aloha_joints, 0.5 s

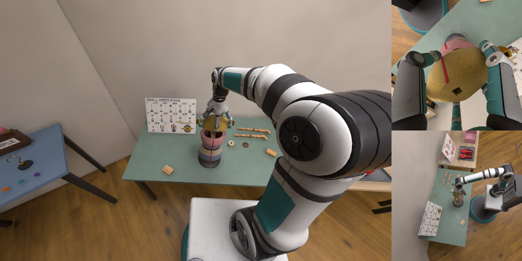R joints -13 6 106 0 67 14, 520 110 398, 2 0 -100, 100 -1 2, 107, tips 0 -60 148, 76 -26 149, 37 50 154, -37 50 154, -75 -25 149. Torso joints 674. Base. Camera 20 191 897, 65 3 -76, 5 -100 0
[-0.233, 0.110, 1.848, 0.001, 1.165, 0.245, 0.68, 0.000, -0.060, 0.148, 0.076, -0.026, 0.149, 0.037, 0.050, 0.154, -0.037, 0.050, 0.154, -0.075, -0.025, 0.149, 0.674, 0.000, 0.000, 0.000]

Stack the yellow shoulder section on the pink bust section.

[-0.233, 0.167, 1.935, -0.001, 1.015, 0.247, 0.58, 0.000, -0.061, 0.148, 0.059, -0.019, 0.152, 0.029, 0.040, 0.154, -0.029, 0.041, 0.154, -0.058, -0.019, 0.152, 0.674, 0.000, 0.000, 0.000]
